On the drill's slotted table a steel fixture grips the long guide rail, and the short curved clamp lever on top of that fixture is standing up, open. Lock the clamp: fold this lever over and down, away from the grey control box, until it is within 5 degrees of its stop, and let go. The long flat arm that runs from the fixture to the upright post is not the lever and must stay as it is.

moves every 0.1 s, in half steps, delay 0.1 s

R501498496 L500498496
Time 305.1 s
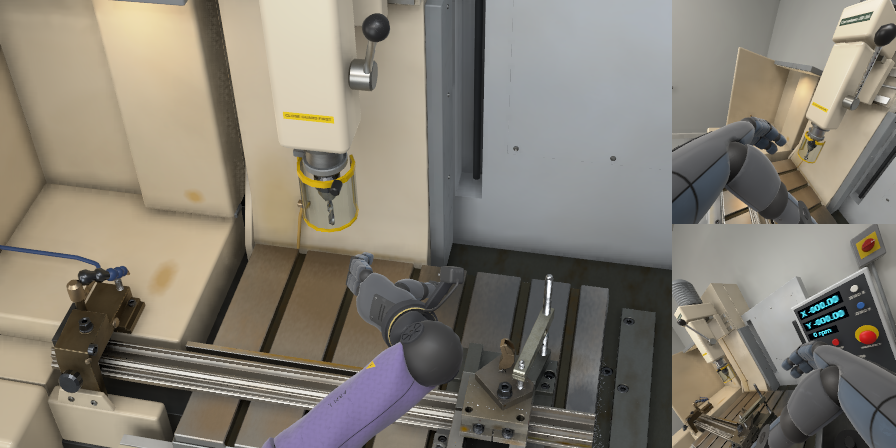C544 R641775461408534518515488598083t517489604i526592607m507592607e688835407 L500757492533553578591504459083t517511604i526408607m507408607e453774412

Lt509494502i500497499m500497499
Lt536472499i500489497m500489497
Lt551446486i500473488m500473488
Lt541426469i500472486m500472486
Lt504424459i500477485m500477485
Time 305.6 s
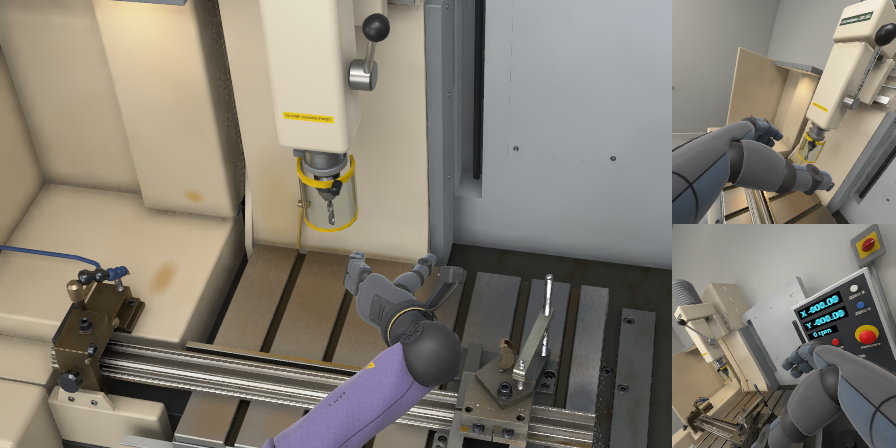C544 R641775461408534518515488598083t517489604i526592607m507592607e688835407 L500758492533553578591504459072t560478601i526391601m507391601e453774412

Lt484446469i500488490m500488490
Lt484474485i500491491m500491491
Lt493493496i500497497m500497497
Li500512509m500512509
Lt502502502i500533517m500533517
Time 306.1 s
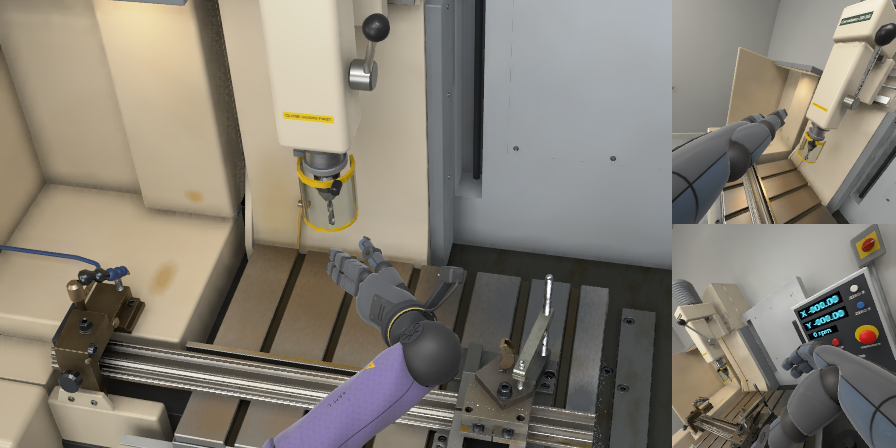C544 R641775461408534518515488598083t517489604i526592607m507592607e688835407 L500758492533553578591504459025t556415565i526374589m507374589e453774412

Lt501503502i500541513m500541513
Lt501503502i500534507m500534507
Lt503503502
Lt501501500i500511499m500511499
Lt502502500
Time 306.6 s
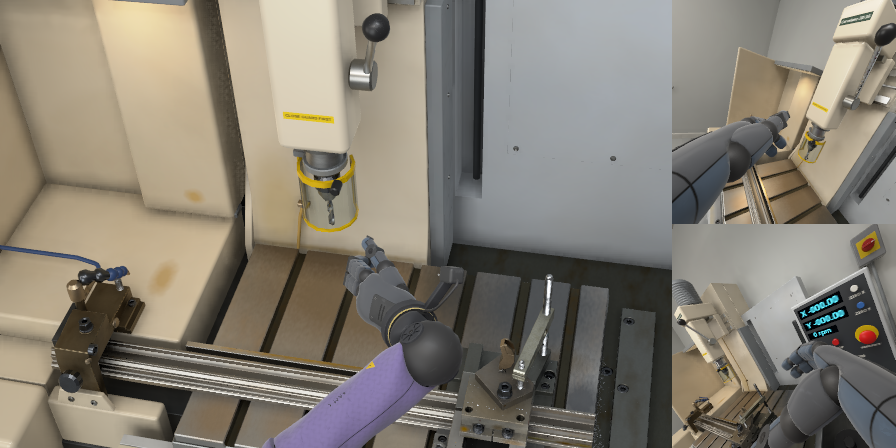C544 R641775461408534518515488598083t517489604i526592607m507592607e688835407 L500758492533553578591504459000t559418568i526418603m507418603e453774412

hold
L510506508504506508500e500494496
L522520526509516521500e500498496
L532534535513526528500e499490485
L538546542513534533500e496480475
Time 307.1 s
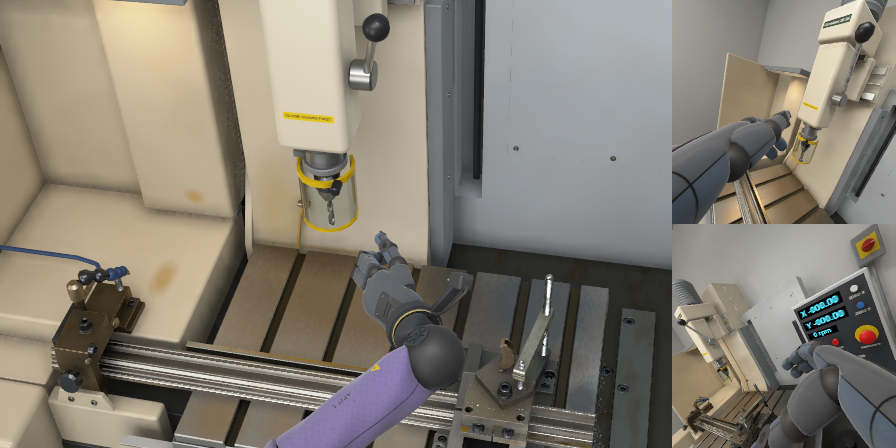C544 R641775461408534518515488598083t517489604i526592607m507592607e688835407 L505762498535553577584518449000t559419568i526421602m507421602e453773410

L537550537514540531500
L536552530515544529500
L531550525515546527500
L531550520514548525500
L528548517516550525500
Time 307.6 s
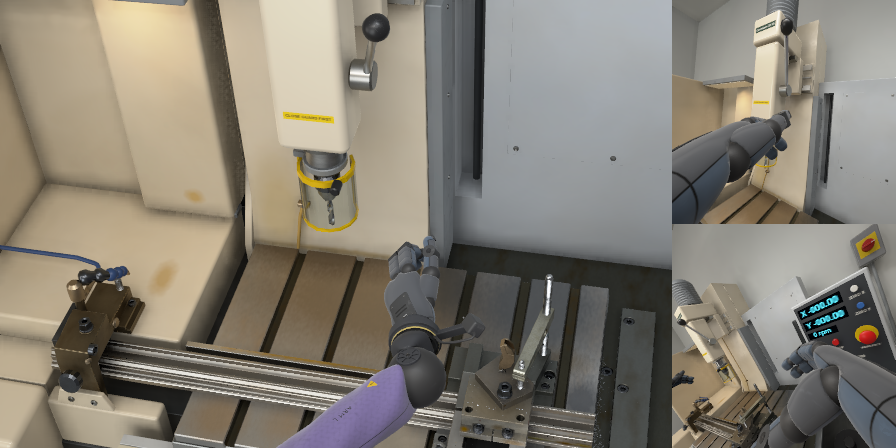C544 R641775461408534518515488598083t517489604i526592607m507592607e688835407 L514777506551555566548545425000t559419568i526421602m507421602e452769404

L527546512518552526500
L529546509519554524500
L529548509521556525500
L529550507522556527500
L529550507522554527500
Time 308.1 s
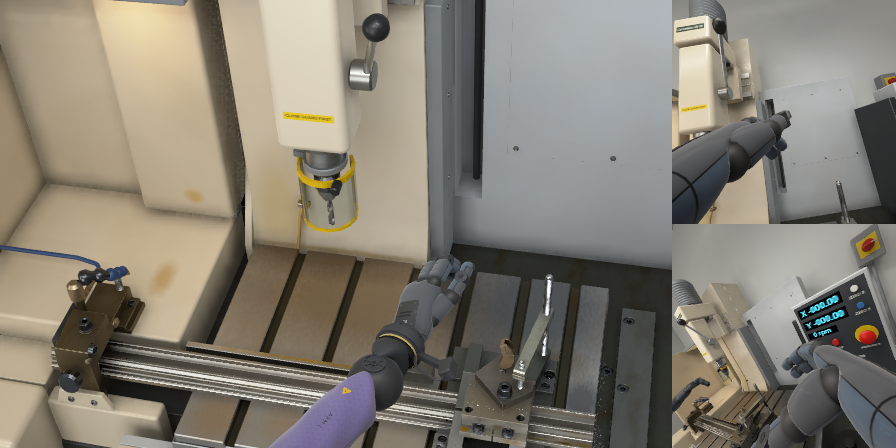C544 R641775461408534518515488598083t517489604i526592607m507592607e688835407 L522792509566560546494565424000t559419568i526421602m507421602e452777410

L529550507524554528500
L531554507523554530500
L533556510520554531500
L532556512520552531500
L531552514518550532500
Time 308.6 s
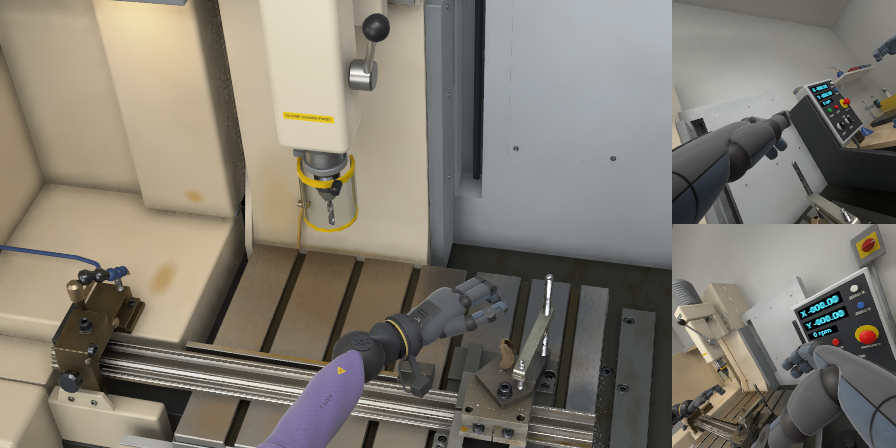C544 R641775461408534518515488598083t517489604i526592607m507592607e688835407 L530808513565572525442568456000t559419568i526421602m507421602e458791427

L532550516517550534500
L533546519515550535500
L534538517510546536500
L527526512506538530500
L521516508504528523500
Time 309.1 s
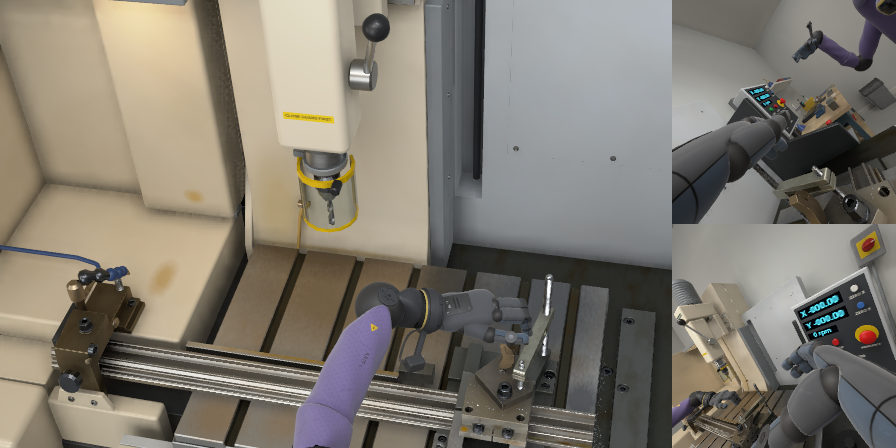C544 R641775461408534518515488598083t517489604i526592607m507592607e688835407 L538821518547588508412548496000t559419568i526421602m507421602e474798447

L511508504503516514500
L504500500
hold
hold
R501498498
hold
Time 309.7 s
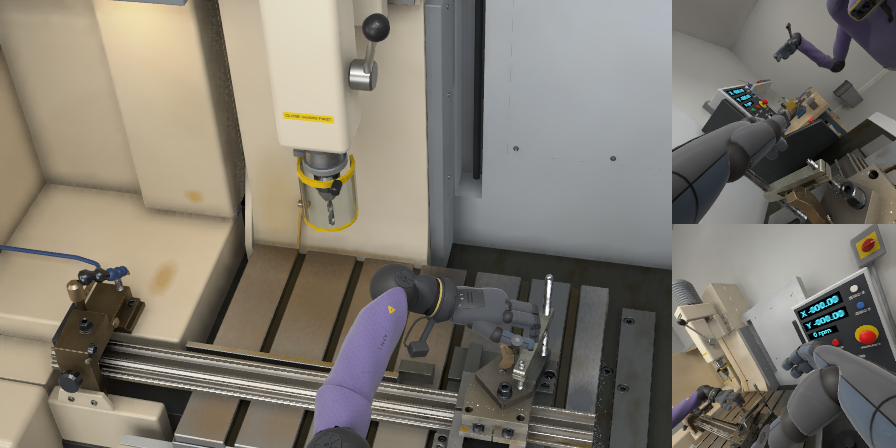C544 R641775461408534518515488598083t517489604i526592607m507592607e688835407 L539822519542590506409542503000t559419568i526421602m507421602e478797451

hold
L502494494
hold
hold
hold
L494524504
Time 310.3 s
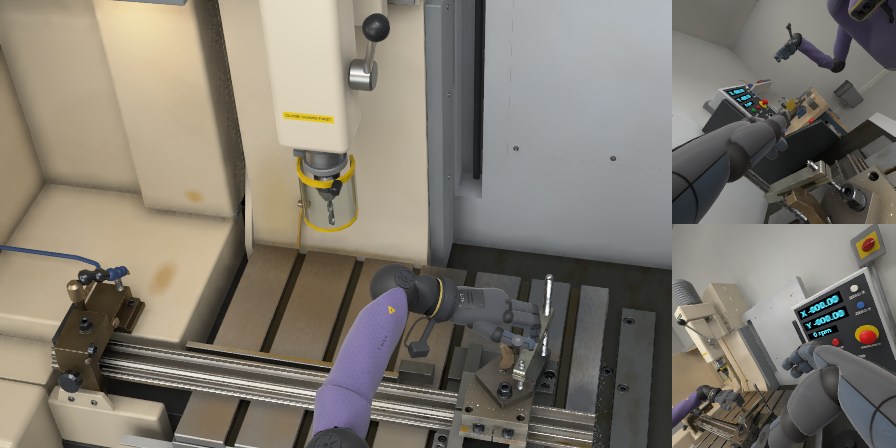C544 R641775461408534518515488598083t517489604i526592607m507592607e688835407 L539822518542590506409542503000t559419568i526421602m507421602e477797451

L485550511
L481546510
L481526506
L479512505
L475506504
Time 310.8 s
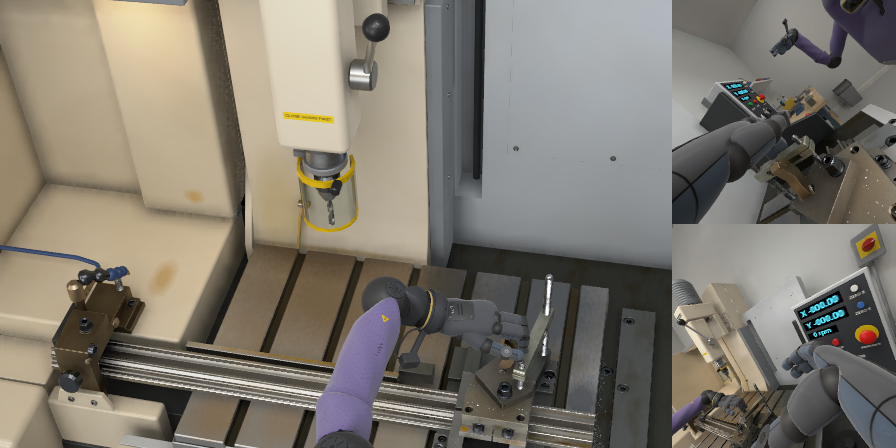C544 R641775461408534518515488598083t517489604i526592607m507592607e688835407 L535831521542590506409542503000t559419568i526421602m507421602e479801452

L473504505
L468504505
L464506506m500504500
L462510505i500505500m500506500
L466514504i500506500m500507500
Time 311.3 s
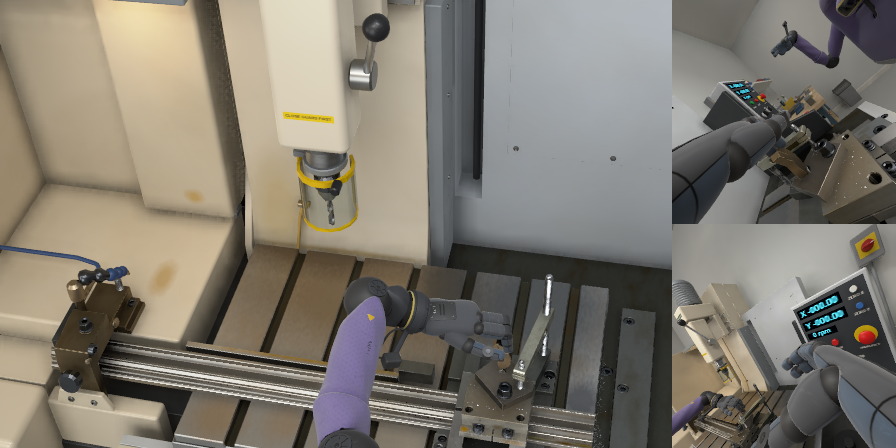C544 R642775461408534518515488598083t517489604i526592607m507592607e688835407 L527832523543590506410543503000t559419568i526417602m507417602e481800453

L473518503i500507500m500508500
L478524500i500508500m500508500
L479528499m500508501
L475536499i500509501m500509501
L472542500i500511501m500512501
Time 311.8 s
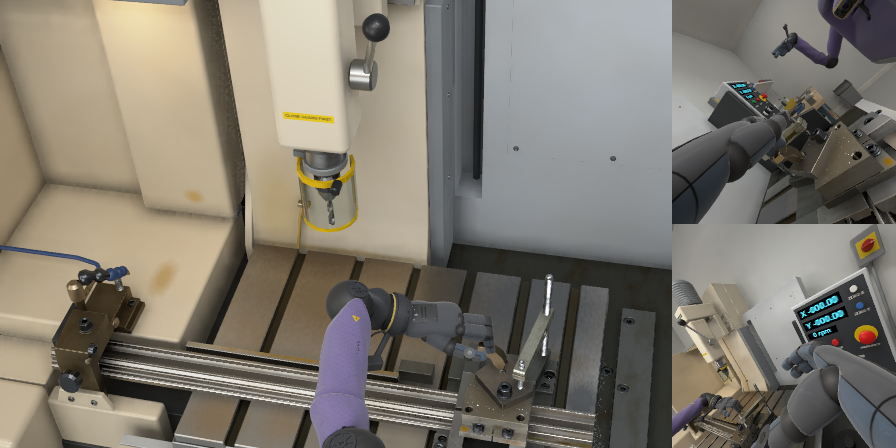C544 R642775461408533518515488598083t517489604i526592607m507592607e688835407 L523834524545589507410544504000t559419568i526416601m507416601e482801454

L472544500i500514501m500514501
L474544501i500517501m500517501
Li500519501m500520500
L483540500i500522500m500523500
Li500524500m500525500
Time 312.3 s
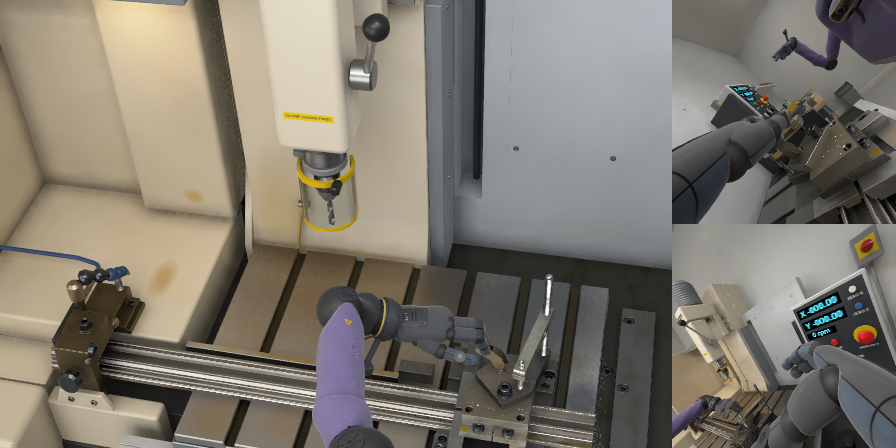C544 R642775461407533518515488598083t517489604i526592607m507592607e688835407 L520835524547588507412547505000t559419568i526411601m507411601e484802455

Li500526499m500527499
L483540500i500528499m500528499
L480542501i500529498m500530498
L478544500i500530498m500531497
L476544502i500531497m500532497
Li500532496m500533496
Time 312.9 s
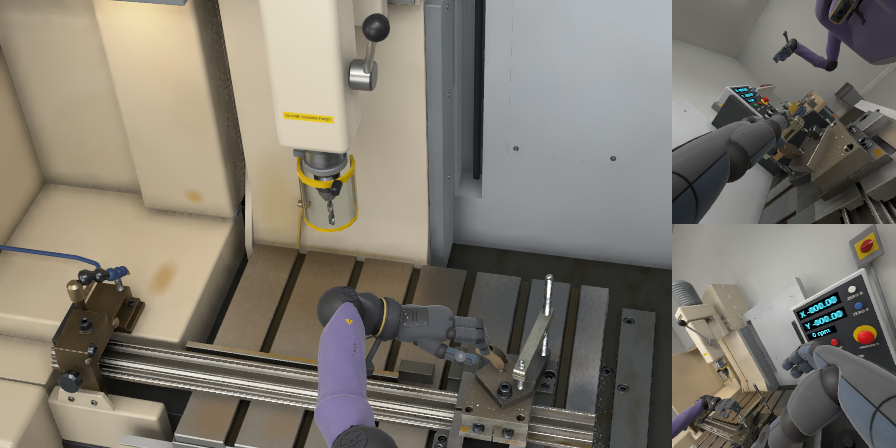C544 R642775461407533518515488598083t517489604i526592607m507592607e688835407 L520835524548587507412548506000t559419568i526414601m507414601e485802455

L474546501i500533495m500534495
Li500534495m500534494
Li500534494m500535494
Li500535493m500535493
L474546501i500535493m500536493
L489534496i500535492m500535492
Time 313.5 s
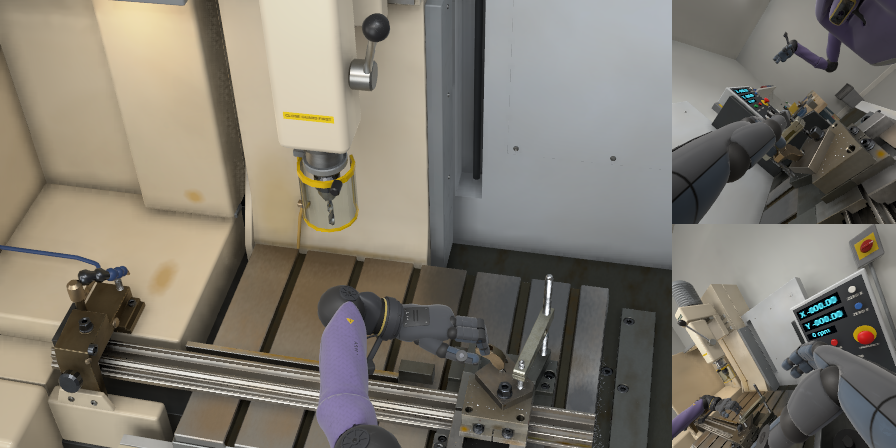C544 R642775461407533518515488598083t517489604i526592607m507592607e688835408 L521835524549587507413548506000t559419568i526418602m507418602e485802456

L503520493i500534492m500534492
L501508492
L492492493i500524493
L482470491i500518494m500519494
L488444487i500492503m500501500
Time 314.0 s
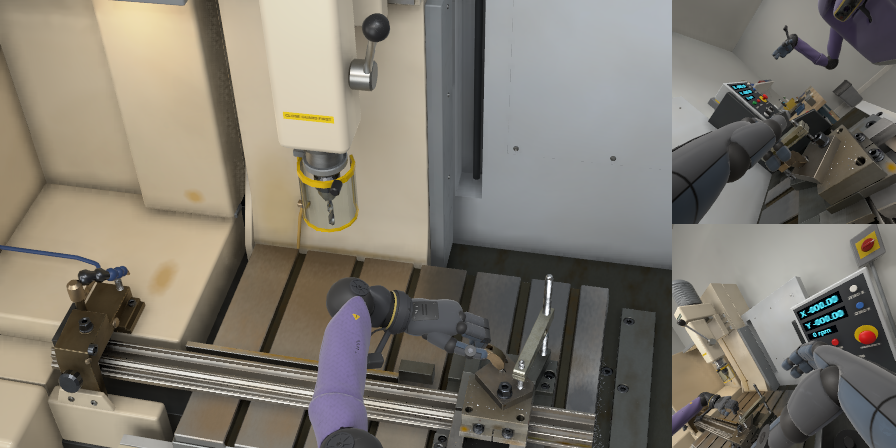C544 R641775462408534518515488598083t517489604i526592607m507592607e688835408 L522831523543590506410543503000t559419568i526449595m507449595e480800452

L486420475i500478506m500481505
R504498495 L480414463i500474506m500475506
L471422451m500481503
L465436446i500489501
L468454454
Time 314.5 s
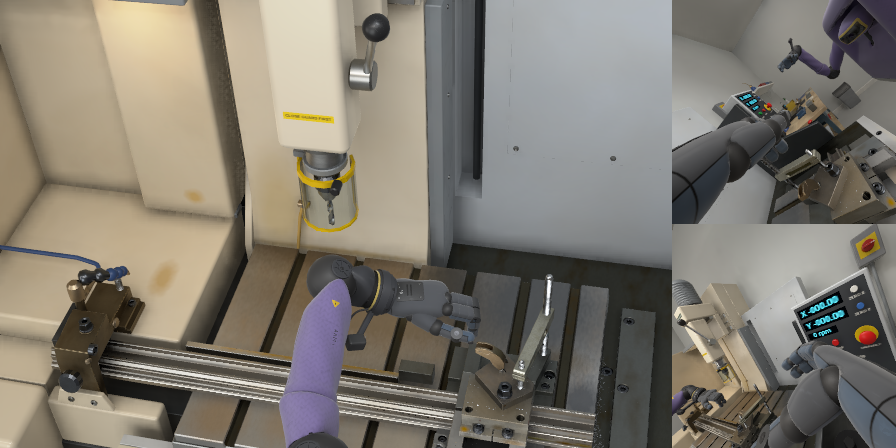C544 R641775461408534518515488598083t517489604i526592607m507592607e688835407 L515811513542590506409542502000t559419568i526423601m507423601e469792443

R501500496 L477470464m500498500
R503500497 L489484479
hold
hold
hold
